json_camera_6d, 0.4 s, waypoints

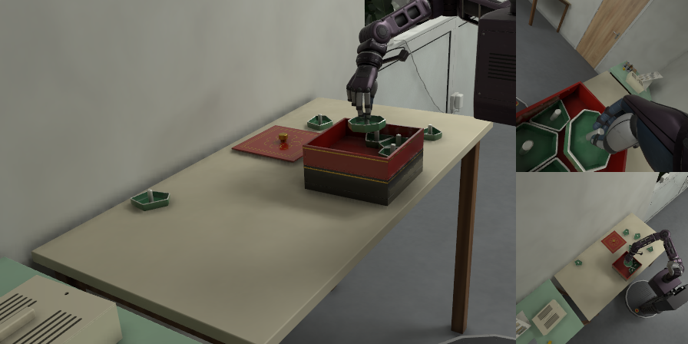R 270 -145 1530, 6 93 35, -47 34 -81, 6, tips 13 30 105, 20 47 105, 5 49 105, -9 35 51, -18 34 46. Base. Camera 673, -8 -91 -40
{"arm": {"position": [0.270, -0.145, 1.530], "rotation": [0.878, 0.118, -0.463, -0.474, 0.338, -0.813], "gripper": 0.006, "thumb": [0.013, 0.030, 0.105], "index": [0.020, 0.047, 0.105], "middle": [0.005, 0.049, 0.105], "ring": [-0.009, 0.035, 0.051], "little": [-0.018, 0.034, 0.046]}, "base": [0.000, 0.000, 0.000]}

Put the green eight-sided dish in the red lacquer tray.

{"arm": {"position": [0.260, -0.134, 1.524], "rotation": [0.880, 0.123, -0.459, -0.473, 0.332, -0.817], "gripper": 0.000, "thumb": [0.013, 0.035, 0.103], "index": [0.019, 0.044, 0.104], "middle": [0.005, 0.046, 0.104], "ring": [-0.009, 0.035, 0.051], "little": [-0.018, 0.034, 0.046]}, "base": [0.000, 0.000, 0.000]}
